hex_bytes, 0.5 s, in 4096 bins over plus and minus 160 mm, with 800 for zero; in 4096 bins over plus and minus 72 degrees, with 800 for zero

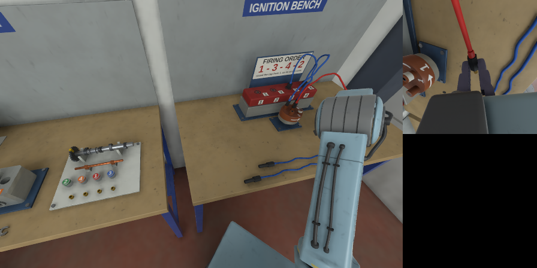R 575 543 494, 17 91 38, 61 21 -77, 13. Base. Camera 631, 0 76 65, 100 0 0

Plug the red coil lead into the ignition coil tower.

D7366675178AB777D3FF0800800800
